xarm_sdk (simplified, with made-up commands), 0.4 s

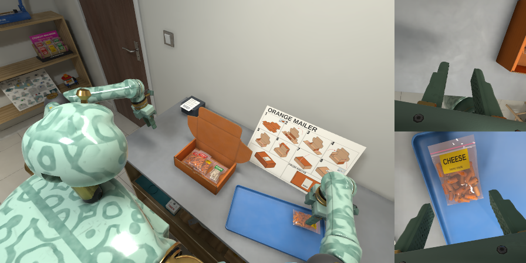R 568 -464 908, 0 1 -100, -96 -29 -1, 73. L 489 299 999, 11 -21 -97, -3 -98 21, 30. Base. Camera 51 -277 1657, 58 40 -71, 59 -81 2
right.set_servo_cartesian([568.3, -464.2, 907.8, -179.5, 0.7, -73.2])
right.set_gripper_position(564)
left.set_servo_cartesian([488.6, 298.8, 998.5, 167.7, -6.5, -0.3])
left.set_gripper_position(235)
base.move(0.0, 0.0, 0.0)

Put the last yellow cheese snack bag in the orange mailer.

right.set_servo_cartesian([572.3, -483.4, 852.0, -179.6, 0.8, -74.1])
left.set_servo_cartesian([488.5, 298.7, 998.5, 167.7, -6.5, -0.3])
base.move(0.0, -0.1, 0.0)
